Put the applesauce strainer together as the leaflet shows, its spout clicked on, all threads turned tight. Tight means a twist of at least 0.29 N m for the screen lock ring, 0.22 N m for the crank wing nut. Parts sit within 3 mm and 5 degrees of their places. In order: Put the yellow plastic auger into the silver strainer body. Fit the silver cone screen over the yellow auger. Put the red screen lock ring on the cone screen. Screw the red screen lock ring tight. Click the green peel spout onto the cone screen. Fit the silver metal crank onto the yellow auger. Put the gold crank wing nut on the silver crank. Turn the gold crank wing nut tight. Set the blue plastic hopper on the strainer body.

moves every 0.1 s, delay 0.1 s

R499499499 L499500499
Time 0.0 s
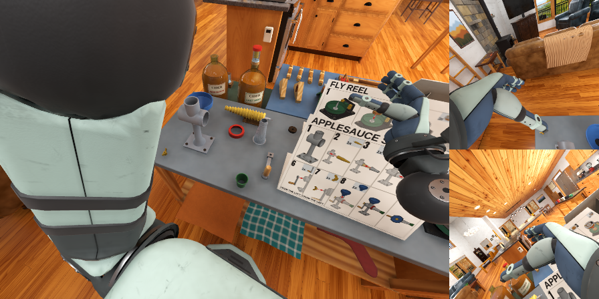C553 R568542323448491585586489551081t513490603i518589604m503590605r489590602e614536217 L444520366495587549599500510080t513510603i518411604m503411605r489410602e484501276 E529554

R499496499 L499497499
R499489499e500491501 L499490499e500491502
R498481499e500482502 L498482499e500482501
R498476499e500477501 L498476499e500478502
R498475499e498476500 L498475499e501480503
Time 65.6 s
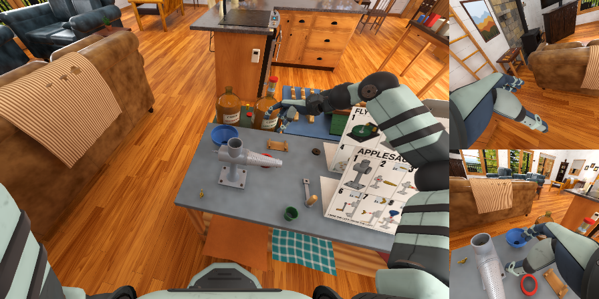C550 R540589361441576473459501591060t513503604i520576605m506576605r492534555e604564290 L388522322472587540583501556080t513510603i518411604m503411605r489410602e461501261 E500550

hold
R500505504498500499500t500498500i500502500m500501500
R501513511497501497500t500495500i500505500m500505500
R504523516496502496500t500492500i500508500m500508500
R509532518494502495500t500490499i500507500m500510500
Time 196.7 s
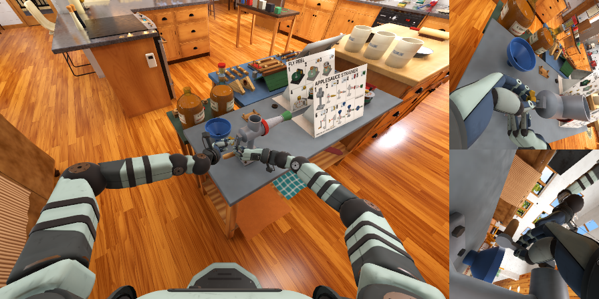C550 R513638374445525580417477450004t512532604i520547605m506549605r492536547e588608289 L506622371586503550540435436008t513472605i520450606m505452605r492464548e414585302 E500550

L502499500
hold
Rt504519492r500501500
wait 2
L500499499
L502500500
L503500501
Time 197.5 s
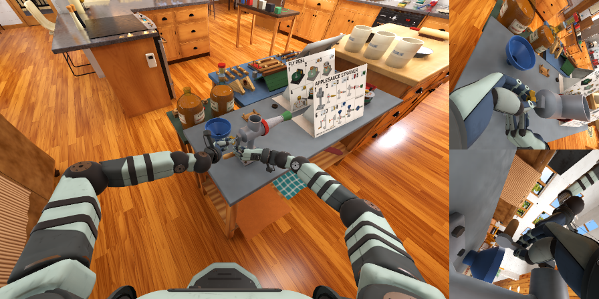C550 R513638374445525580417477450004t512531604i520547605m506549605r492537547e589608289 L507622372587504550540434436008t513472605i520450606m505452605r492464548e415585303 E500550

L503500501501500499500
L503499501
L503499500
hold
hold
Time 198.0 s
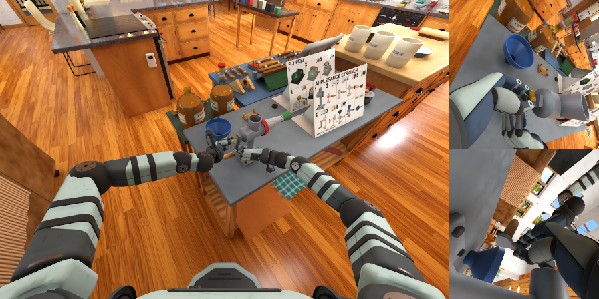C550 R513638374445525580417477450004t512531604i520547605m506549605r492537547e589608289 L509622373587503550539434436008t513472605i520450606m505452605r492464548e417585304 E500550

hold
R501499499502500496500 L499499499510500506500
R502499500504500492500 L499499499521500513500
R503499501506500490500t505519493 L500499499528500517500
R503499501507500490500 L500499499530500518500t500489497
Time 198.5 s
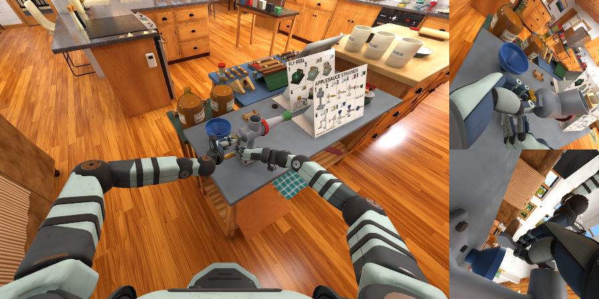C550 R513638374447526580415485449004t513531604i520547605m506548605r492537547e590607290 L509622373586504550546454424008t514472605i520450606m505452605r492464548e418585305 E500550

R503499501506500491500 L499499500529500517500t499489497i499505498m500506497
R503499501505500492500 L499498500526500515500t498488496i499506498r500500499e524506505
R502499500503500495500 L499498499516500509500
hold
Lt497488496m499506497
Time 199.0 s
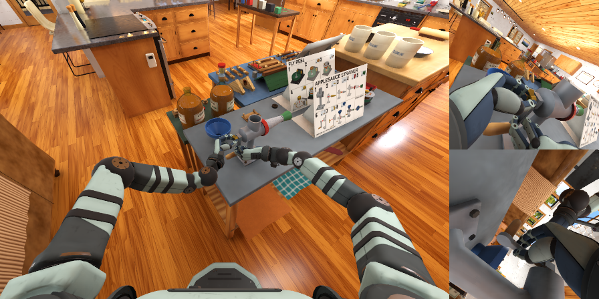C550 R515638375450526583415501448004t513531605i520547605m506548605r492537547e591603291 L509622373585505552552500415008t516472605i520450605m506453605r492464547e429586308 E500550

hold
Lt497491498i499504499m500505498
Lt500497499i500501499m500502499
Lt501500500i500499500m501500500
Lt500501500m501499500
Li500499500m500498500
Lt500501500i500498500m500498500
Lt500503500i500496500m500496500
Lt499506499i500494500m500491500r500501502
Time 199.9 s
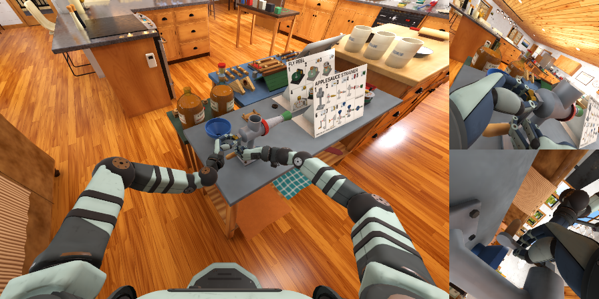C550 R515638375450526583415501448004t514531605i520547605m506548605r492537547e592603291 L509622373585504552552500415012t516474605i520448605m505451605r492464547e429586308 E500550

Lt498508499i500492500m500489500r500501504
Lt498509499i500490500m500489500r500501504
Lt498510500i500489500m500490500r500501505
Li500493500m500493500r500501504
Lr500500503
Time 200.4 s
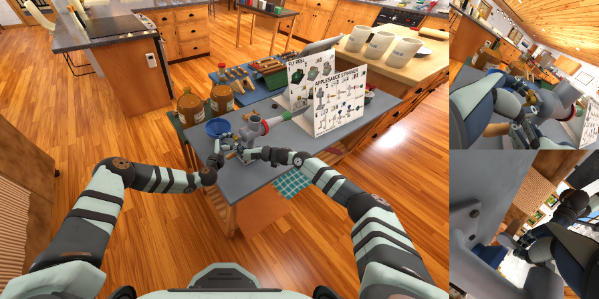C550 R515638375450526583415501448004t514531605i520547605m506548605r492537547e592603291 L509622373585504552552500415036t514485605i520436605m506437605r492466552e429586308 E500550

Lr500500502
Rt503519492
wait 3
L499499499501501500500
L499499500501502500500
L498499501500503499500
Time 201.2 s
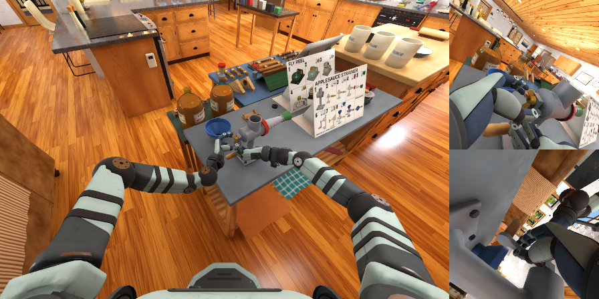C550 R515638375450526583415501448004t513531605i520547605m506548605r492537547e592603291 L509622373586504551552500414044t513489605i520432605m506433605r492466555e429586308 E500550

L498499501501505499500
R499499499499500501500 L498499502501507499500
R499499499499500502500 L498498502501508498500
L497498503501508498500
R500499498499500501500 L497499503501508498500
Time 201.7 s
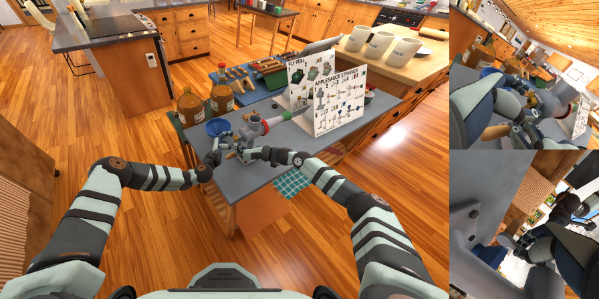C550 R515638375450526582415499448004t513531605i520547605m506548605r492537547e591603291 L509621374591502542542500409044t513489605i520432605m506433605r492466555e427586307 E500550

R500499498499500501500 L498499502501507498500
R500499499500500501500 L499499500501504499500
L499499500501502500500
hold
hold
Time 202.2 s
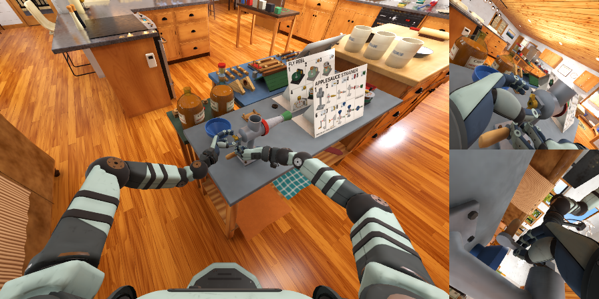C550 R515638375449526582415497448004t513531605i520547605m506548605r492537547e591603291 L508621375594499533533501406044t513489605i520432605m506433605r492466555e426585307 E500550

hold
hold
hold
L500499498
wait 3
L497506500
L495513503499501500500
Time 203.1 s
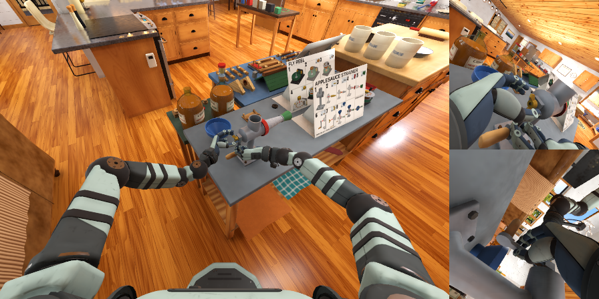C550 R515638375449526582415497448004t513531605i520547605m506548605r492537547e591604291 L508621375594499533533501406044t513489605i520432605m506433605r492466555e426585307 E500550

L493513507
L492508510
L491502512
L491495513t497497499
L492489511
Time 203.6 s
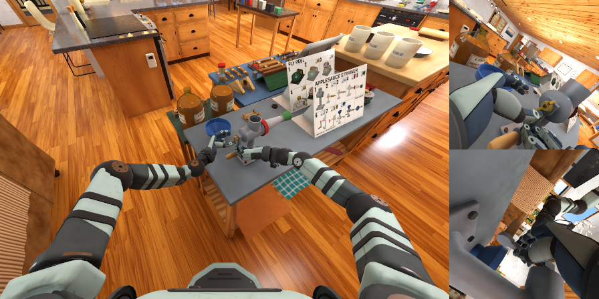C550 R515638375449526582415497448004t513531605i520547605m506548605r492537547e591604291 L505626380595499532532500405047t514493605i520432605m506433605r492466555e427589307 E500550

L494484507t498494499
L497481501t501493500
L501481496
L505483490t505494500
L507488486t506496500
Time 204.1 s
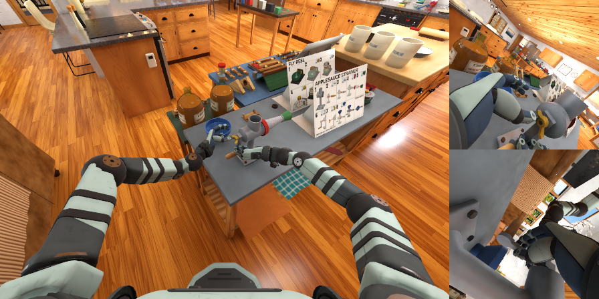C550 R515638375449526582415497448004t513531605i520547605m506548605r492537547e591603291 L504619382595500532532501405042t507487604i520432605m506433605r492466555e425583307 E500550

L509495484t508499501
L510504484t506503501
L508510487500500500500t504505501
L506515491t502508501
L502518497t499509501
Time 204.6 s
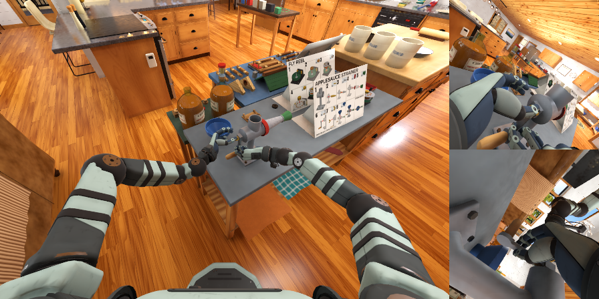C550 R515638375449526582415497448004t513531605i520547605m506548605r492537547e591604291 L508619376595499533533501405037t517482604i520432605m506433605r492466555e425583307 E500550

L498518502t497509500
L494515507t495507500
Rt502518493i498489496 L492511511t493505500
L491504513t492502500
L490498513t492498500
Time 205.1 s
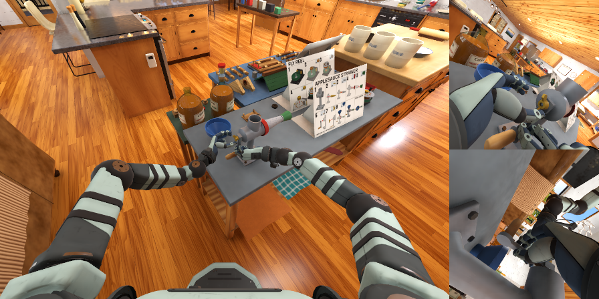C550 R515638375449526582415497448004t513531605i520547605m506548605r492537547e591604291 L506626379595499532532500405050t517495605i520432605m506433605r492466555e427588307 E500550

L491490511t494495499
L493485507t496492499
L497482501t499490500
L500482496t503490500
L503484491t506491501
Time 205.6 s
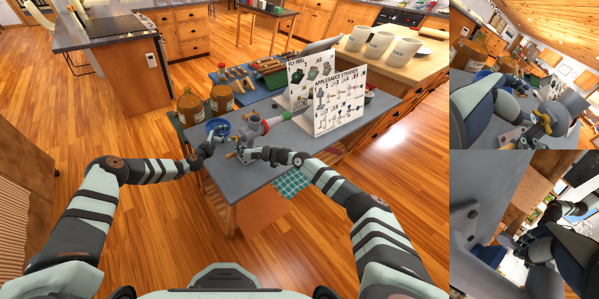C550 R515638375449526582415497448004t513531605i521547606m506548605r492537547e591603291 L504620382595500532532501405048t504493603i520432605m506433605r492466555e426584307 E500550

L506488488t509492501
L508495486t510493501
L509503486t508495500
L507512487t502502500
L504515492t499504500
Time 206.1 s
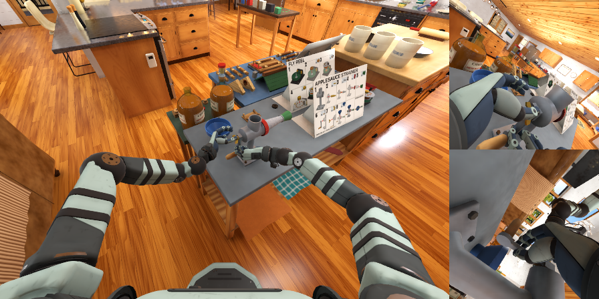C550 R515638375449526582415497448004t513531605i521547605m506548605r492537547e591604291 L508618376595499532532501405039t514484604i520432605m506433605r492466555e425582308 E500550

L500516498
L497515503
L494512507
L492509511t498500500
L491503513t497499500
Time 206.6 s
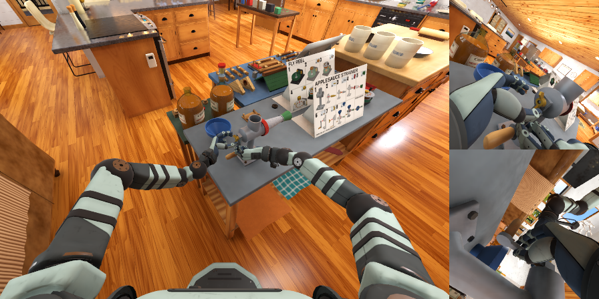C550 R515638375449526582415497448004t513531605i521547605m506548605r492537547e591604291 L507625378595499532532501405045t515490605i520432605m506433605r492466555e428587307 E500550

L490495513t496498500
L491488511t497496500
Rt503519492i497489495m499492496 L494483507t498495500
L498481501t500494500
L501480496t503493500e494490501
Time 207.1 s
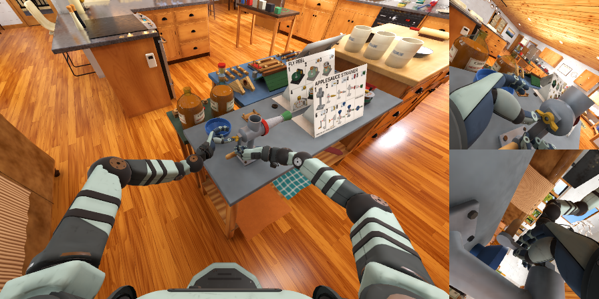C550 R515638375449526582415497448004t513531605i520547605m506548605r492537547e591603291 L504622383595500532532501405047t508492604i520432605m506433605r492466555e427586307 E500550

L505484490t505494500e493493499
L508488486t507495500e497495500
L510496484t508499500
L510501485t509502500
L509510487t506505501
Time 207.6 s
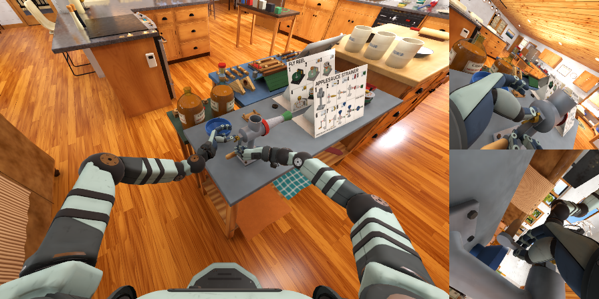C550 R515638375449526582415497448004t513531605i520547605m505548605r492537547e592603290 L507617378594499533533501406036t512481604i520432605m506433605r492466555e425582307 E500550

L506516490t504508501
L502518496t501509501
L499518501t497509501
L495515506t495508500
L493512510t493506500
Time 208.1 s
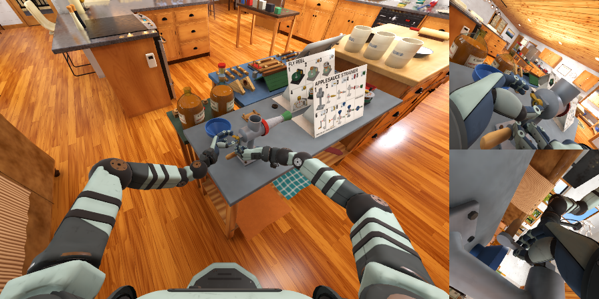C550 R515639375449526582415497448004t513531605i520547605m505548605r492537547e591604291 L508624377595499532532501405044t521489605i520432605m506433605r492466555e427587307 E500550

L491505512t492503500
L490498513t491499500
L491491511t491495500
L493486508t493491500
L496484502t496488500
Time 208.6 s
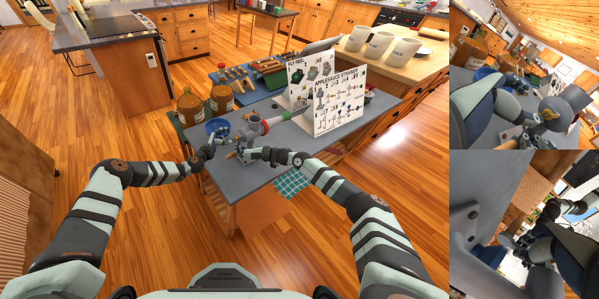C550 R515638376449526582415497448004t513531605i520547605m505548605r492537547e591604291 L504623383595499532532501405054t510500604i520432605m506433605r492466555e427587307 E500550

L500484497t500486500
L504487491t502486500
L507492487t503496500
L505496490t504502500
hold
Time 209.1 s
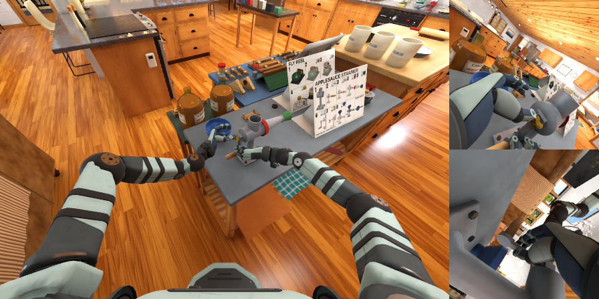C550 R515639375449526582415497448004t513531605i520547605m505548605r492537547e591603291 L506617380595499532532500405040t510486604i520432605m506433605r492466555e425582307 E500550

hold
hold
L502502493
L506505488
L507510488
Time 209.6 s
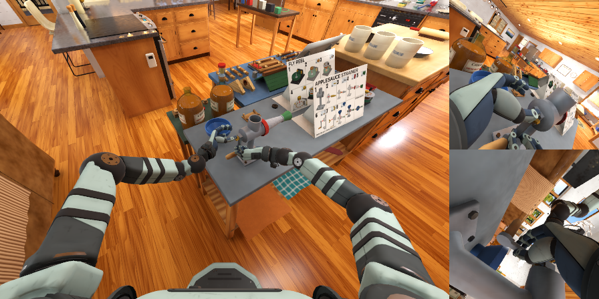C550 R515639375449526582415497448004t513531605i520547605m505548605r492537547e591603291 L507617378595499533533501405043t513489604i520432605m506433605r492466555e425582307 E500550

L505513491
L501516496t498502501
L497516502t497503501
L494514508
L492509510t495502500
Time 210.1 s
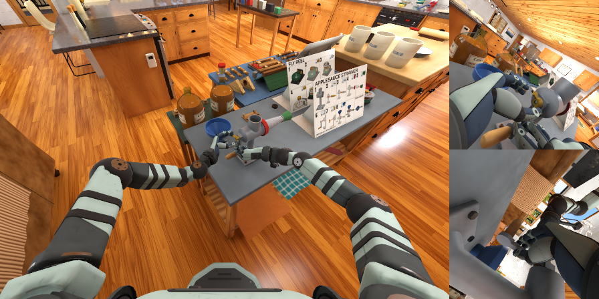C550 R515639375449526582415497448004t513531605i520547605m505548605r492537547e591604291 L508624377595499532532500405044t516490605i520432605m506433605r492466555e427587307 E500550

L488505504
L486501496498499499500t495497499
L489496489487496494500
L496492486475493488500t500497500
L502490484466491484500t502499500
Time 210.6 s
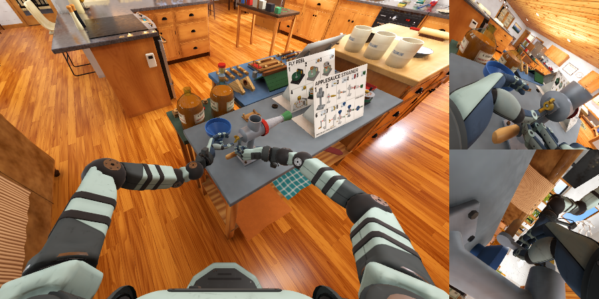C550 R515638375449526582415497448004t513531605i520547605m505548605r492537547e591603290 L503625376593498536536485408044t510490604i520432605m506433605r492466555e424586306 E500550

Ri497488495m499493497 L506489484462490483500e479481495
L506490486459491481500
L503493490457494479500
L500496494455497477500
L499499497454499475500
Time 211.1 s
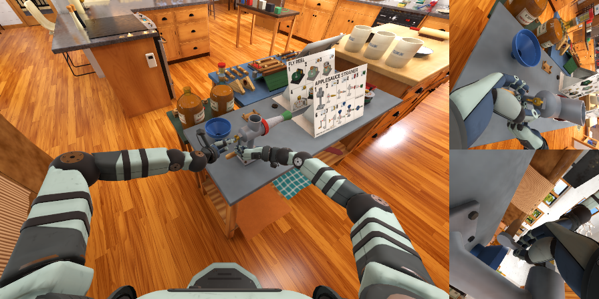C550 R515638375449526582415497448004t513531605i519547605m505548605r492537547e591603291 L505621370586498550527417451044t512489604i520432605m505433605r492466555e414576304 E500550

Rt502518493 L499501499453500474500
L499501499453500474500
L499500498453500473500
L500499498454501473500
L501499499461501477500
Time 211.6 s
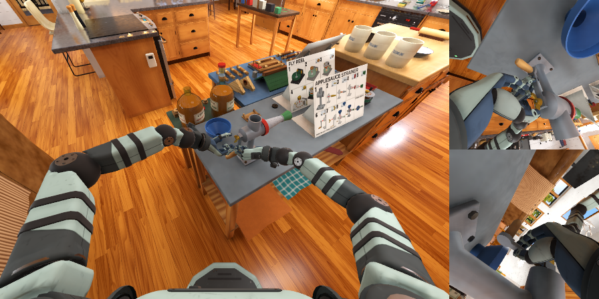C550 R515638375449526582415497448004t513531605i519547605m505548605r492537547e591603291 L505621370586500552480408533044t512489604i520432605m505433605r492466555e413577304 E500550

L504499500471501482500
L504499500484500490500
L502499499494500496500
hold
hold
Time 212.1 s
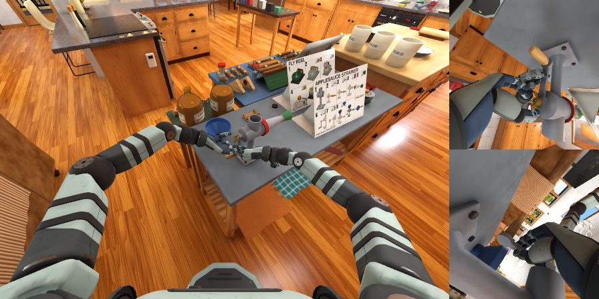C550 R515638375449526582415497448004t513531605i519547605m505548605r492537547e591603290 L506621371586500551462433564044t512489604i520432605m505433605r492466555e419583305 E500550

hold
L501500500492500495500t500498500i500502500m500502500
L503500501485499490500t500495500i500506500m500505500
L505500502487499492500t500492500i500509500m500508500
L507500502493500495500t500495500i500506500m500505500
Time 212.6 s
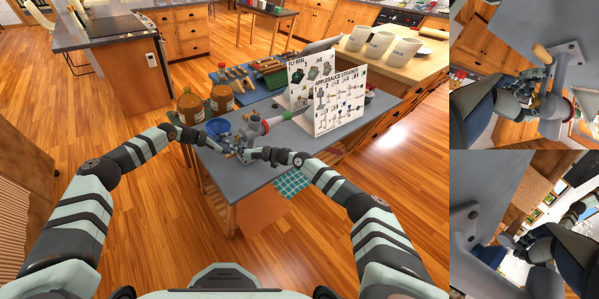C550 R515638375449526582415497448004t513531605i519547605m505548605r492537547e591603290 L507621372586499552456446572037t512486604i520436606m505436605r492466555e421585306 E500550

L507499502497500498500t500496500i500505500m500505500
L506499502t500496500m500504500
Lt500496500
Lt501493499i499505499m500503499
Lt500499500i500501500m500501500
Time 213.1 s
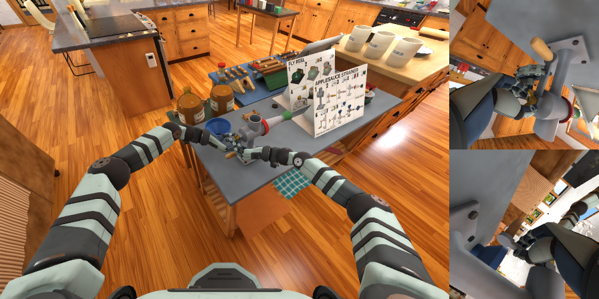C550 R515638375449526582415497448004t513531605i519547605m505548605r492537547e591603290 L510621373586499552455450574023t512479604i520443605m505443605r492466555e426586307 E500550

hold
Lt500501500i500501500m500501500
Lt500496500i500505500m500504500
Lm500505500
Lt500496500i500505500m500505500
Lt500496500i500506500m500505500
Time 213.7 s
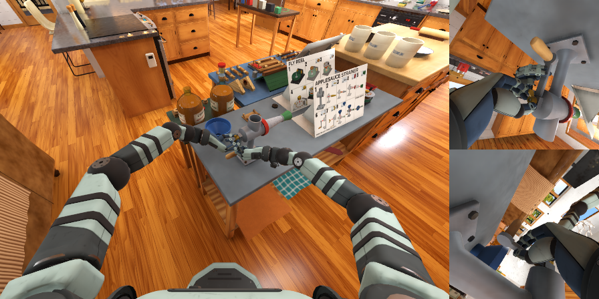C550 R515638375449526582415497448004t513531605i519547605m505548605r492537547e591603290 L510621373586499552455450574014t513475604i520448606m505448605r492466555e426586307 E500550

Lt500501500i500501500m500505500
Rt501518493 Lt500501500m500505500
Lm500505500
Lt500494499i499505499m500502499
Lt501484495i498510497m499506496r500500498
Lt503474490i497514495m499511493
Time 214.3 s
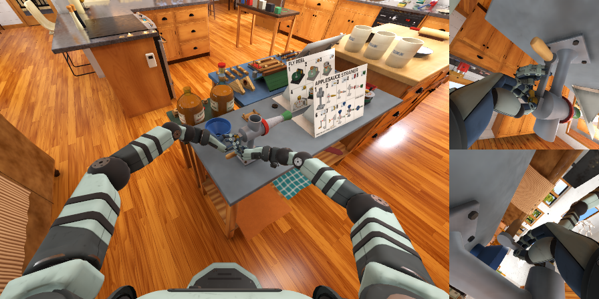C550 R515638375449526582415497448004t512531605i519547605m505548605r492537547e591603291 L510621373586499552455450574010t513475605i520450606m506454606r492466555e426586307 E500550

Lt503475489m499512493r500500497
Lt503475489i498513494m499512493
Lt503472487i498515493m498514492r500500498
L499501500t505470484i497517492m497515490r500500498
Lt505469483m497516490r500500498
